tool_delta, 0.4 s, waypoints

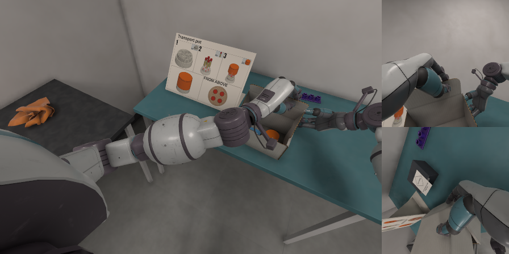R 426 545 510, -91 15 38, 27 92 29, 50, tips 21 10 153, 21 106 155, 9 54 93. L 323 391 435, 75 54 39, -31 80 -51, 0, tips 25 -48 153, 32 -66 155, 9 -54 90. Base. Head 29 50. Camera 673, 0 77 64, 100 0 0

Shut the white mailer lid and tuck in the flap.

R499500500501500500501t500500500i500501500m500500499 L501506498524500511501t500469486i498530484m500500494 B500500500
